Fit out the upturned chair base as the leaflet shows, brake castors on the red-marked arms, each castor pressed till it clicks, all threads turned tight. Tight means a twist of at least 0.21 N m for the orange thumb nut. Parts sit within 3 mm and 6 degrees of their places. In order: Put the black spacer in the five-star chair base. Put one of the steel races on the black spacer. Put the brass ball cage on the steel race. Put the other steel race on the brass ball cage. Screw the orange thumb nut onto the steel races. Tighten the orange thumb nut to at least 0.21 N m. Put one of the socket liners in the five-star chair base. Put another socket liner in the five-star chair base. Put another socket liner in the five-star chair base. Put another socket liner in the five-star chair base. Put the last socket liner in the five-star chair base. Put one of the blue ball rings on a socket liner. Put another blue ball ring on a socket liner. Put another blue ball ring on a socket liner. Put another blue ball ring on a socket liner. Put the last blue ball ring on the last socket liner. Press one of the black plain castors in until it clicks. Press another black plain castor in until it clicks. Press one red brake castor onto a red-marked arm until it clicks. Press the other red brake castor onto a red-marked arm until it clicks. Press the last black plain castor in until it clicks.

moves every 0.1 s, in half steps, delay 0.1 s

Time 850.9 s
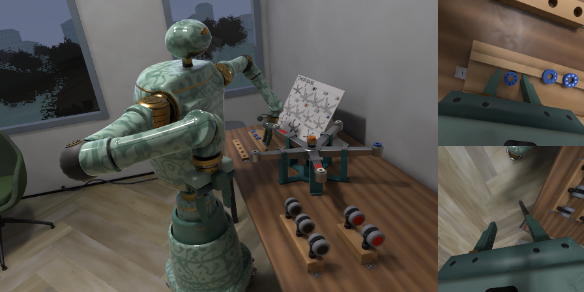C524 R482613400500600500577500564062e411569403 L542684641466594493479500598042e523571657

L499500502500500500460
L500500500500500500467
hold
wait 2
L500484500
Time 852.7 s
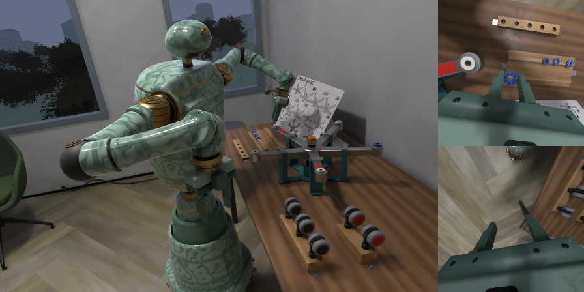C524 R482613400500600500577500564062e411569403 L553641619466594499496500600029e518560658

L518462396500512500500
L511472392500512500500
L504480388499512502500
L499482390497512501500e577568439
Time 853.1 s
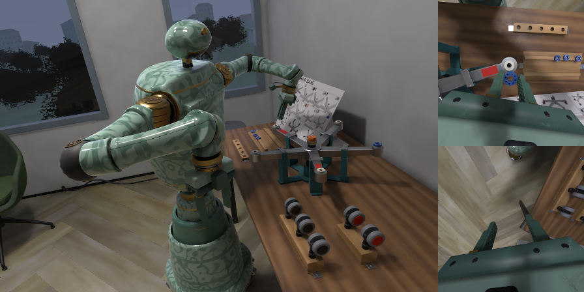C524 R482613400500600500577500564062e411569403 L557632598466594502505499600029e530573653

L493484388498512499500e574556430
L484484390500512500500
L476484392500512500500
L470482395498512499500
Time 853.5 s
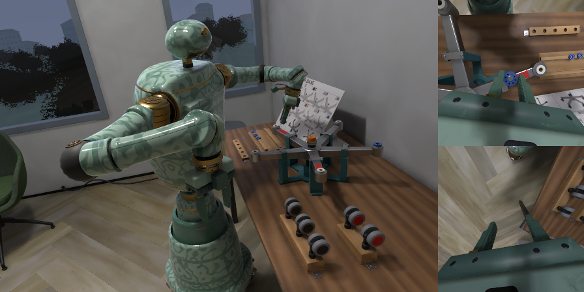C524 R482613400500600500577500564062e411569403 L555629575466594505514499599029e545585639

L463482398497512501500
L451482403499512502500
L441484408499512502500
L431486417497512501500
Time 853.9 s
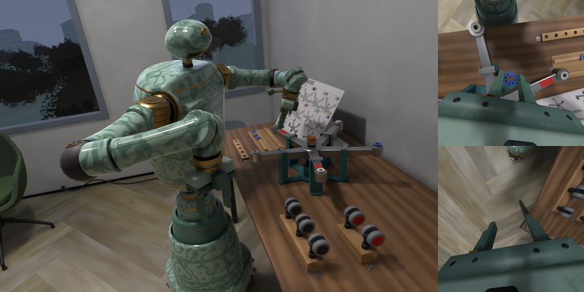C524 R482613400500600500577500564062e411570403 L547626554467594509523499597029e558588620

L423490423497512501500
L418500434497510501500
L420512447499510502500e514506427
L437530465499508502500e505518449
